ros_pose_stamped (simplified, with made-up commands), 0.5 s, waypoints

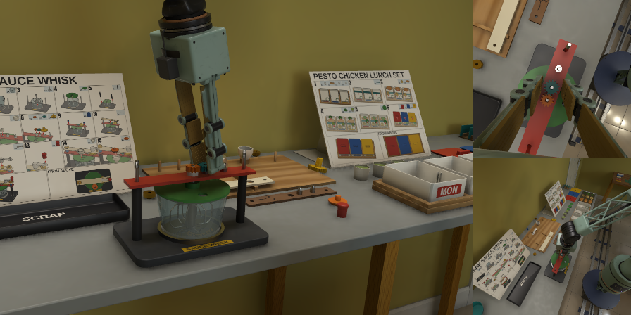R 226 -596 1026, -22 -6 -97, -22 97 0, 40. Base. Camera 651 259 1303, -48 -83 -28, -87 48 6
pose: {position: {x: 0.2257, y: -0.5961, z: 1.0258}, orientation: {x: 0.112, y: -0.987, z: 0.015, w: 0.114}}
gripper: {position: 0.0398}
base: {forward: 0.0000, left: 0.0000, turn_left: 0.000}

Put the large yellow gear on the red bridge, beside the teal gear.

pose: {position: {x: 0.2248, y: -0.5960, z: 1.0383}, orientation: {x: 0.112, y: -0.987, z: 0.015, w: 0.115}}
gripper: {position: 0.0379}
base: {forward: 0.0001, left: 0.0000, turn_left: 0.000}
